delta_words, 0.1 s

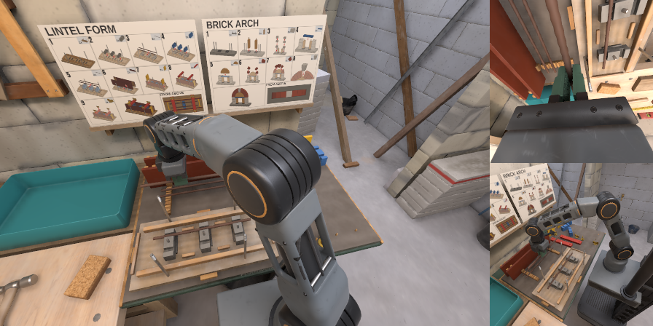R -197 464 409, 0 100 0, 21 0 -98, 9. Base. Head -12 44. Camera 677, 0 69 72, 100 0 0

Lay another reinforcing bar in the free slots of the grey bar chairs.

R right 10 down 7 near 47 tipaway 0 close 9 B500500500
